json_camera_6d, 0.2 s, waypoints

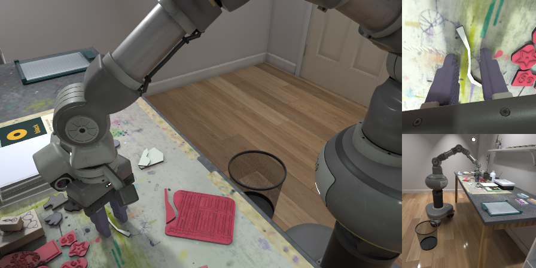R -159 155 549, 1 81 58, -59 47 -65, 28. Camera 1215, -1 -81 -58
{"arm": {"position": [-0.159, 0.155, 0.549], "rotation": [0.807, 0.336, -0.485, -0.591, 0.474, -0.653], "gripper": 0.028}}

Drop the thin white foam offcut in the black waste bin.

{"arm": {"position": [-0.159, 0.157, 0.550], "rotation": [0.807, 0.337, -0.485, -0.591, 0.476, -0.652], "gripper": 0.000}}
